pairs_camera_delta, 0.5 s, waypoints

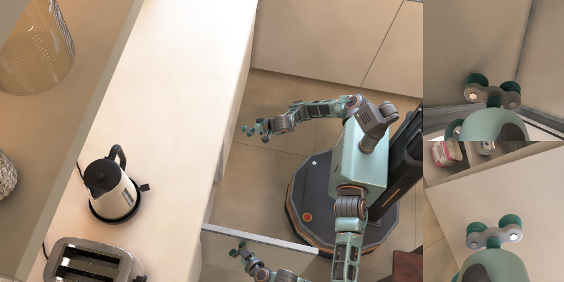R 162 -45 2088, -82 18 54, -56 -46 -69, 40. L 101 424 1733, -50 -38 78, -81 54 -25, 40. Camera 2368, 0 -48 -88

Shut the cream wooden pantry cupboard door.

R: position x=+0 y=+0 z=+0 | L: position x=+9 y=-45 z=+24 rotation rx=-1.6 ry=+0.8 rz=-0.5
